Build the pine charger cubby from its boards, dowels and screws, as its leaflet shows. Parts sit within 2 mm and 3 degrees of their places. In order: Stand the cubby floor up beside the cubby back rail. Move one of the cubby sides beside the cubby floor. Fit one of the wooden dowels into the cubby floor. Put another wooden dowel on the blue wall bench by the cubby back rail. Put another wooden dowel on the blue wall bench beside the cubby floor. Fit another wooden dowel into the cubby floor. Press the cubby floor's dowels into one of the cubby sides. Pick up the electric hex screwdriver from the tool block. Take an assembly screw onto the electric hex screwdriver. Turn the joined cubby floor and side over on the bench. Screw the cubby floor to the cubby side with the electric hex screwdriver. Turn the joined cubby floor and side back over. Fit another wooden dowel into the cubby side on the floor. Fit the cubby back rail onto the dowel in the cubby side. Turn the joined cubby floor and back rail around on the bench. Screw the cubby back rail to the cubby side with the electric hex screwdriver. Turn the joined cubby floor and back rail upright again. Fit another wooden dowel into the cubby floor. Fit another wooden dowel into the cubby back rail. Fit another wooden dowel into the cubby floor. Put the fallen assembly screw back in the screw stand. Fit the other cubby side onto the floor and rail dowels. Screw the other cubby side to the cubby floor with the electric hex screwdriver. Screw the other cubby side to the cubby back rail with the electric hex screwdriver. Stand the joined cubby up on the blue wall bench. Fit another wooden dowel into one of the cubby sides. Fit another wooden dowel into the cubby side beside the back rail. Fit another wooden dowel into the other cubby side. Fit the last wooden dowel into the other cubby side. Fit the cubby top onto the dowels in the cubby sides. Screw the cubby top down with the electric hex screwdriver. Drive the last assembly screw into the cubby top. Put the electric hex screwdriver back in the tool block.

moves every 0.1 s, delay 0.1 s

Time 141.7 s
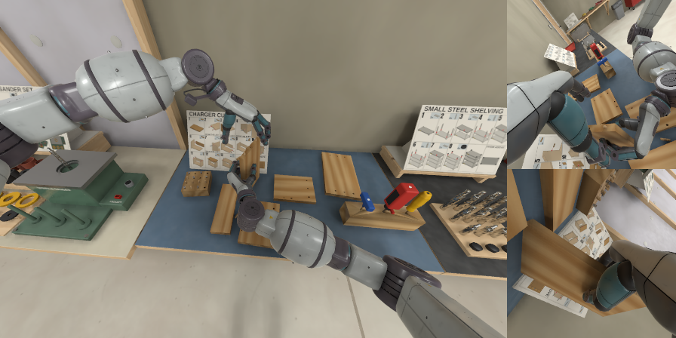C546 R496632379544500590410502544011t523540653i531571654m505571653e597633270 L492591371504600502400504505119t521514652i530370654m506369655e371547313 E505546

L481491499499496501500t500494502i500501501m500501500e486492489
L462481498499492501500t500495501i500504501m500505500e473488478
L450474497500490500500t500496501i500505501e466487470
L450477496500491500500t500496501i500507501m500505500e468490469
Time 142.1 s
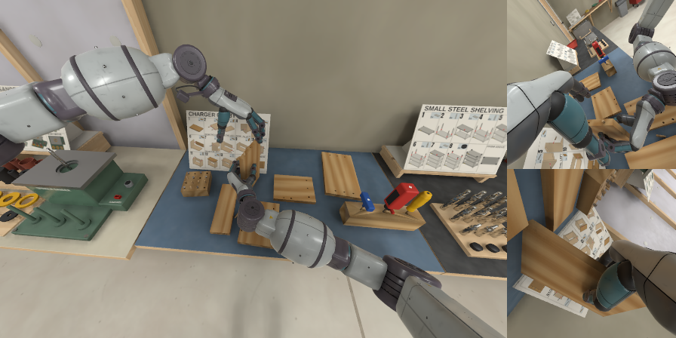C547 R496632379544500590410502544011t523540653i531571654m505571653e596633270 L484587371503600501400503500118t521510653i530372654m506371655e365544309 E505546

L450476498499490501500t500495500m500505500e470489469
L452477498499490501500i500504500m500505500e473490470
Rt497539483m502484492 L453478497499490501500t500497500i500503500m500505500e475492470
L452475497499490501500t500496500i500503500m500505500e477490469
